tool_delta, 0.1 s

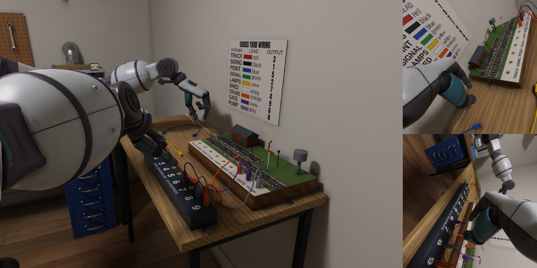R -87 295 657, 63 73 27, -38 -1 92, 17, tips 21 32 153, 23 84 155, 9 54 93. L -3 314 1146, 16 98 8, -95 13 28, 9, tips 21 -37 154, 23 -79 155, 8 -54 93. Base. Camera 445, 0 33 94, 100 -1 0

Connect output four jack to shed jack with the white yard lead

R495511494499500499501t500500500i499500500m500500500 L466496509496503482501t500499499i500500500m500500500 B500500500
